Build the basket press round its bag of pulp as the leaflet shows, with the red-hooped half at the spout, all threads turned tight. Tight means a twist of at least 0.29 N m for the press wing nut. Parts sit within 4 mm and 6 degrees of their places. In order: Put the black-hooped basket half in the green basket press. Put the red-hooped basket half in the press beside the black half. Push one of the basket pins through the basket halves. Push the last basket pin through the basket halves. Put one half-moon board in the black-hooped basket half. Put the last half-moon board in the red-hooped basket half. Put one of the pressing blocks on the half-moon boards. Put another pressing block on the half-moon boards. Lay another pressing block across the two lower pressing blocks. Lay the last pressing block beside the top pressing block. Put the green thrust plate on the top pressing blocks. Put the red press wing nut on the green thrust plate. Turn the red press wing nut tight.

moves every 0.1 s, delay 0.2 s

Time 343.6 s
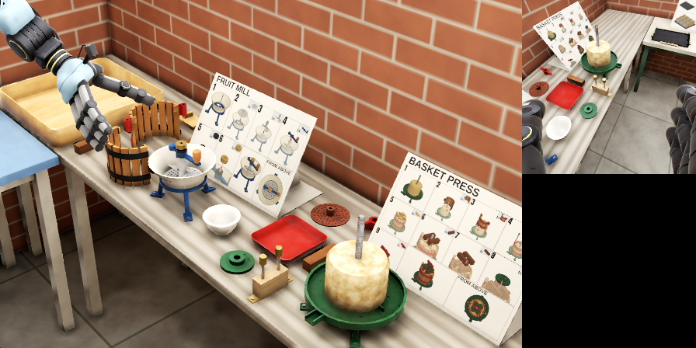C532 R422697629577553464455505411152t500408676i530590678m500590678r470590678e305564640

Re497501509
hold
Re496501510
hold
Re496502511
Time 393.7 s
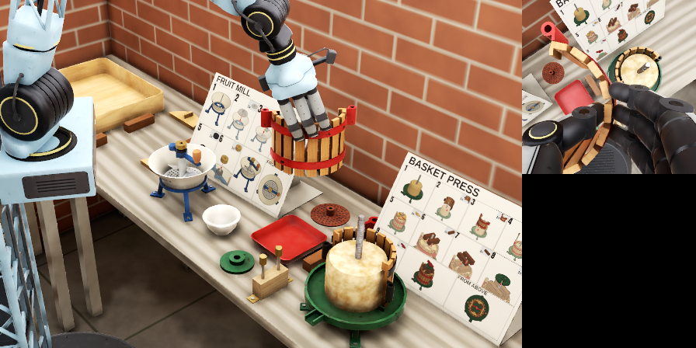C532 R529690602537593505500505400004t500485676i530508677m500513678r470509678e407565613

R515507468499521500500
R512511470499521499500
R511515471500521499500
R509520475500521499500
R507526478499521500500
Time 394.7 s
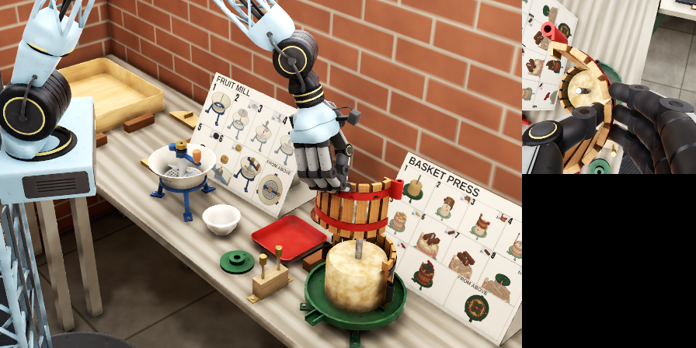C532 R539710573530593479433505426004t500485676i530508676m500513678r470509678e434575618

R499521499499505500500
R499511500
R499503501500500499500
hold
hold
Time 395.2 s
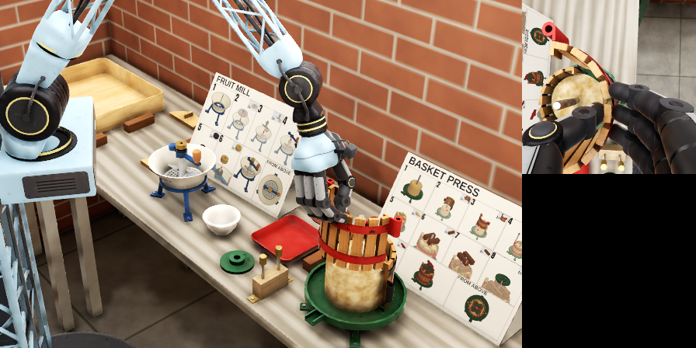C532 R538722571527593474424504435004t500485676i530508676m500513678r470509678e441579621

hold
hold
hold
hold
hold
R500502501503499498500i500491496m500486494
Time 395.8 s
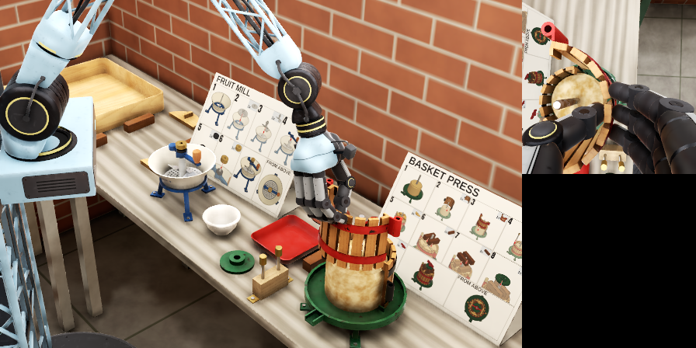C532 R538723571528593475425505434004t500485676i530508676m500513678r470509678e441579621

R500507500505499497500
R499516499504499497500
R500524500
R500533502501500499500
R500537501
R498539499
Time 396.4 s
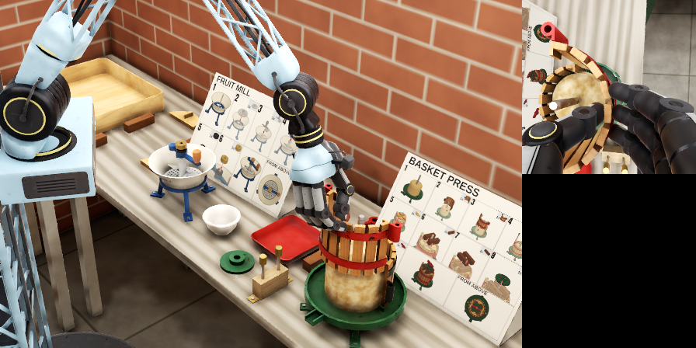C532 R539730571531593479426510434004t500485676i530508676m500513678r470509678e446582616

R499538500
R500536501
R500533501
R500524501
R500516501
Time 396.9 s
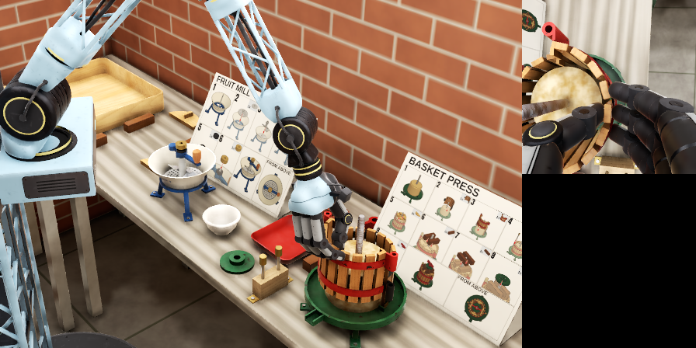C532 R539750571531593479425510434004t500485676i530508676m500513678r470509678e458592614

R500506501
hold
R500498501
hold
hold
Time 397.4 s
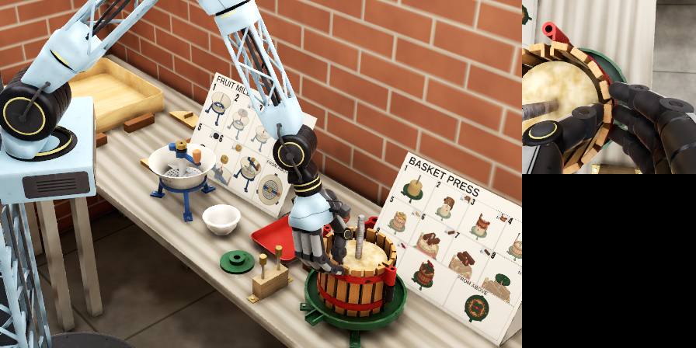C532 R539756571531593479425510434004t500485676i530508676m500513678r470509678e461595614

R500500500
R500501501500499500500
R500502501
R500502501
R500501500501500499500
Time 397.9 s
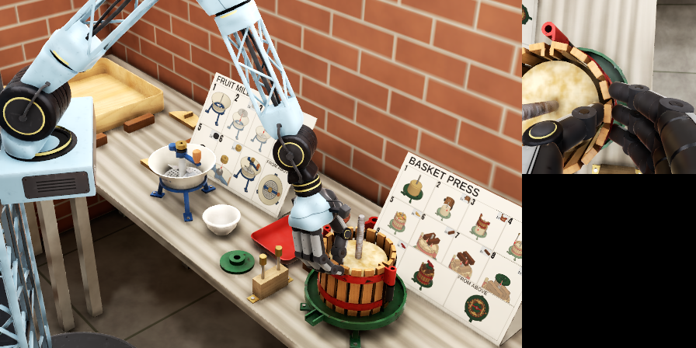C532 R539757572531593479426510434004t500485676i530508676m500513678r470509678e462596614

hold
hold
R500500500500500500500t500517492i500494498m500490496r500492497
Rt500506498i500498499m500496499r500497499
R500499500t500499500i500501500m500501500r500501500
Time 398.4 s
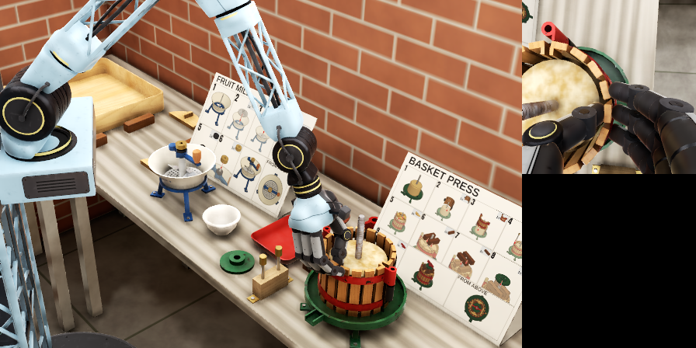C532 R539758572531593480426511433004t500485676i530508676m500513678r470509678e462596613

hold
Rt500499500i500501500r500501500
Rm500500499
Rt500497499i500503499m500503499r500503499
Rt500493499i500509500m500507499r500509499
Rt500491499i500512500m500510500r500512499
Rt500494500i500510501m500506500r500509500
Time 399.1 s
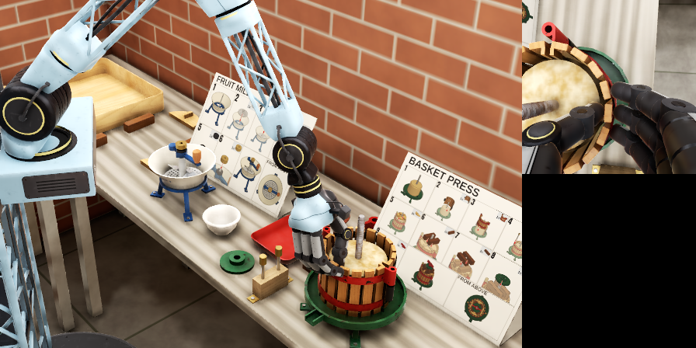C532 R539757572531593480426511433010t500482676i530511677m500516678r470512678e462596613

Rm500502501r500505501
R500496500i500502501r500501501
R499489501
R498482502500498501500
R496479503499496501500e483485496
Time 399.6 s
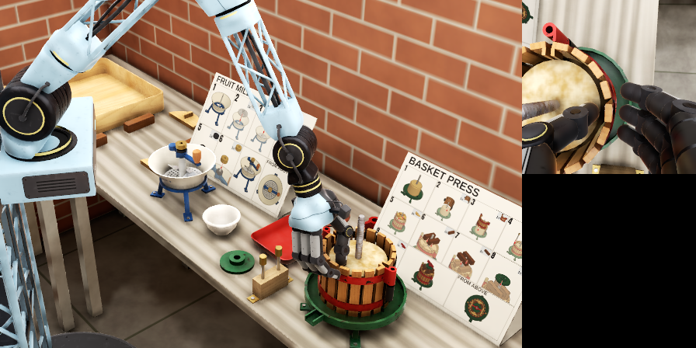C532 R539756572531593480426511433024t500475676i530522678m500523678r470523678e460595613

R493481504499494501500e483486493
R491486505500493501500e484487492
R491491506500492502500
R494495505500494502500
R496498503500496501500
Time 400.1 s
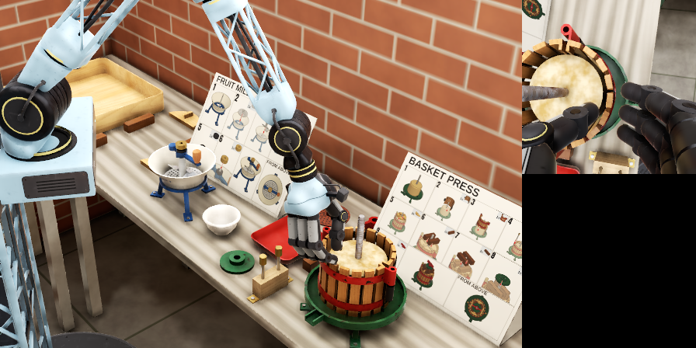C532 R536748574532593482433509426024t500475676i530522678m500522678r470522678e453588611

hold
hold
hold
Rt500497502i500505502m500504501r500505502
Rt500481506i500523505m500520505r500523504
Rt500456507i500558503m500540505r500558503
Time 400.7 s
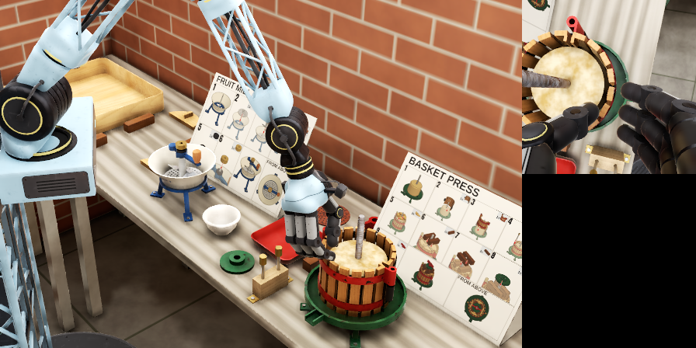C532 R535747575531593483436508424024t500475676i530522678m500522678r470523678e452587610

Rt500440500i500581488m500557500r500581488
Rt500448495i500572480m500551495r500572480
Ri500543481r500543481
Rt500484495i500519488r500520488
Rt500492497i500513490r500512491
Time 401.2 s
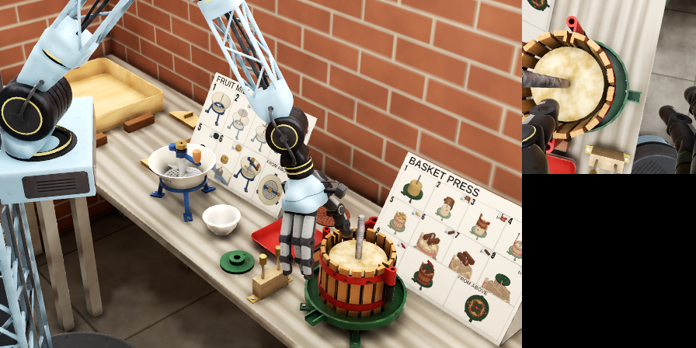C532 R535747575531593483435508424141t500418680i530606670m500582681r470606670e452587610

Ri500510492r500510492
R497499502500498500500t500501499i500508494m500497500
R491499506500495501500t500506500m500493500
R483499511499491502500t500509500m500490500
R477500515499487503500t500511500m500490500
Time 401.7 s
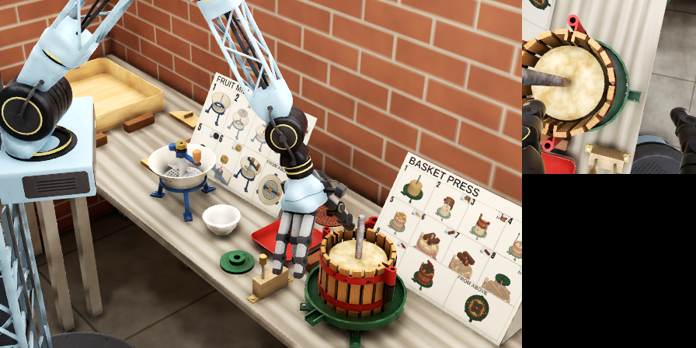C532 R533747576531594484438508422152t500411676i530625656m500587679r470624657e451587609

R472501519499484503500t500510499m500490499
R470501520499482503500t500508499m500490499
R468503522498481504500t500507499m500489499
R469505523498480504500t500506500m500489500
R470508522498480504500t500507500m500489500
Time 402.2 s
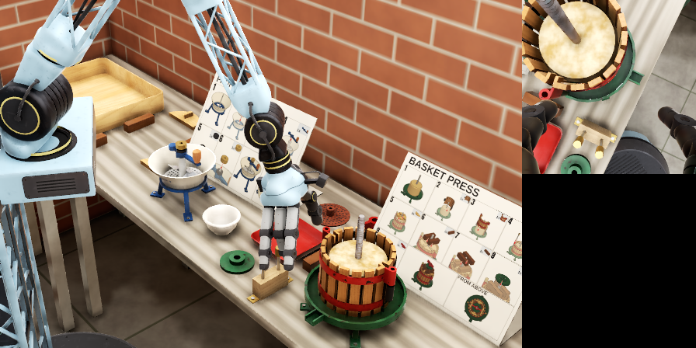C532 R520748585530595490461502408123t500424676i530625657m500570678r470625657e443582607

R471510519498481503500t500507500m500489500
R474511519498482503500t500508500m500489500
R476513518498482503500t500509500m500488500
R480513514498484503500t500509500m500488501
R485512511498487502500t500509500m500488500
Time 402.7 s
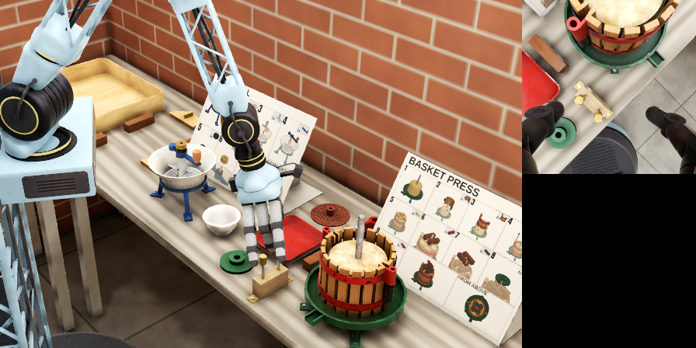C532 R506753595528596495494496400097t500434676i530625657m500554678r470625657e441580607

R491511507499492501500t500509500m500488500
R495513504499495501500t500509500m500488500
R497512500t500509500m500488500
Rt500509500m500490500
Rt500510500m500495500
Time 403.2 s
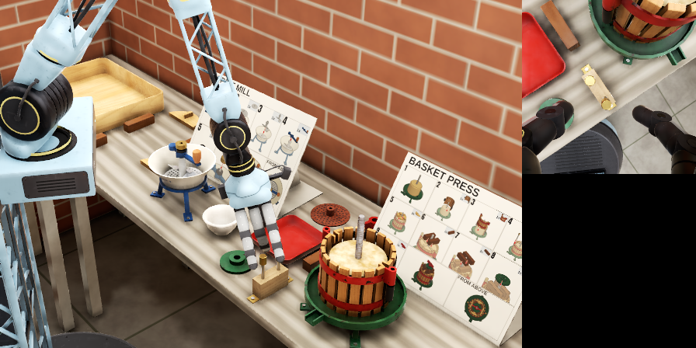C532 R501759598526597496508494400067t500446676i530625657m500536678r470625657e446583608

Rt500511500m500496500
Rt500512500m500498500
Rt500512500
Rt500504500m500499500
Rt500506498i500498502m500489497r500497502
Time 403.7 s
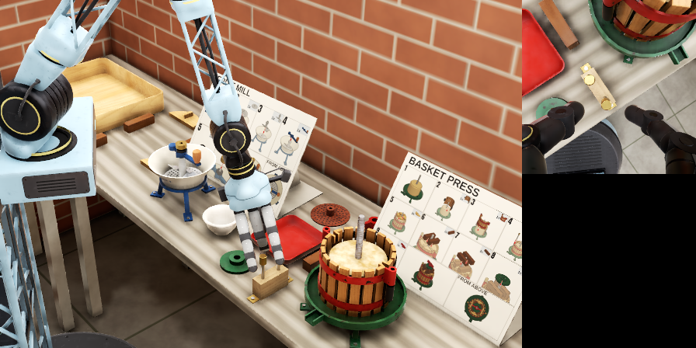C532 R501759599526597496508494400046t500460676i530625657m500530678r470625657e446583608

Rt500502500i500499500m500500501r500500499
Rt500505500m500502501r500501499
Ri500501499
Rt500504500i500505496
Rt500502500i500505496m500501500
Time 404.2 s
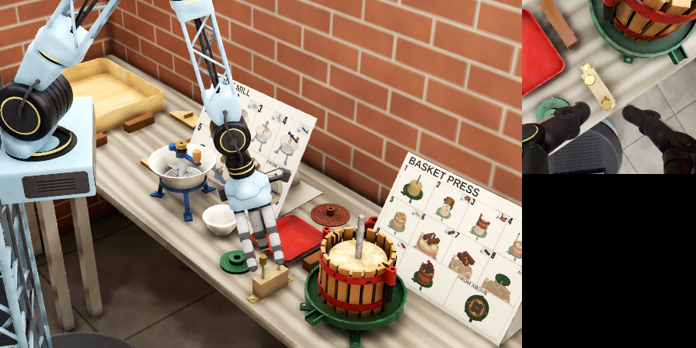C532 R501759599526596496508494400039t500466676i530620661m500529678r470625656e446583608

hold
hold
R500509501
R499519501
R499529501
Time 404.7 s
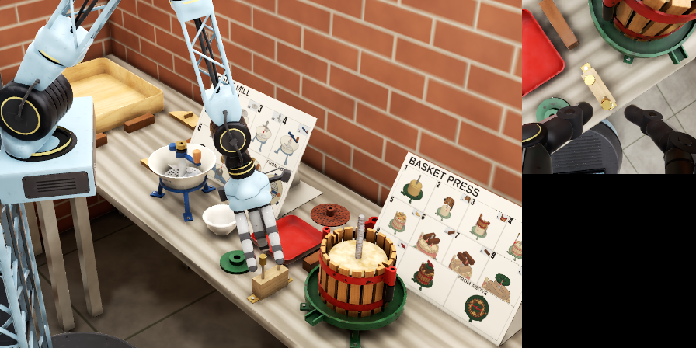C532 R501760599526596496508494400038t500468676i530624658m500530678r470625656e447584608

R500530500500500499500e529522511
R499526501
R499518500
R499509499
R500503499
